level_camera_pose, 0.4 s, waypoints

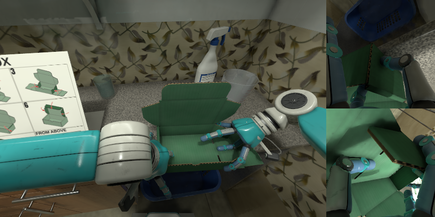R 169 358 189, -70 71 -10, -71 -70 -3, 79, tips 0 -20 120, 67 0 121, 0 73 123, -70 0 122. L -13 358 144, 17 93 32, -93 26 -25, 5, tips 0 7 120, 85 0 118, 0 -11 118, -81 0 119. Base. Head 0 45. Camera 383, 0 71 71, 100 0 0
R542589297430571490429430497079t500500500i500500500m500500500r500500500 L497589286517593532407526475005t500500500i500500500m500500500r500500500 B500500500 E500500

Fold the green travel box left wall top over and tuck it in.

R542591297430570489430429498093t500485504i489500503r508500502 L497589286518593532407526475000t500483489i494500503m500514493r505500503 E499500
